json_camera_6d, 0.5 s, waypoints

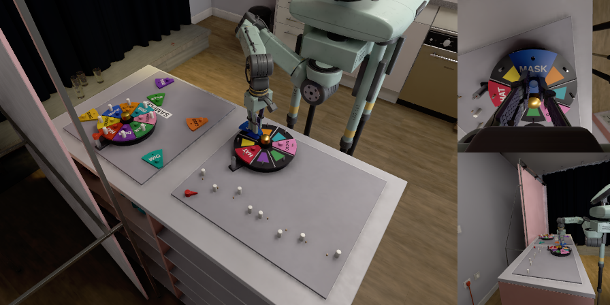R 100 -99 1141, 1 69 72, 81 -43 40, 15. Base. Camera 855, -1 -69 -72
{"arm": {"position": [0.100, -0.099, 1.141], "rotation": [-0.585, -0.582, 0.566, 0.811, -0.428, 0.398], "gripper": 0.015}, "base": [0.000, 0.000, 0.000]}

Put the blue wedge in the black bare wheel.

{"arm": {"position": [0.099, -0.096, 1.143], "rotation": [-0.564, -0.594, 0.574, 0.826, -0.413, 0.384], "gripper": 0.000}, "base": [0.000, 0.000, 0.000]}
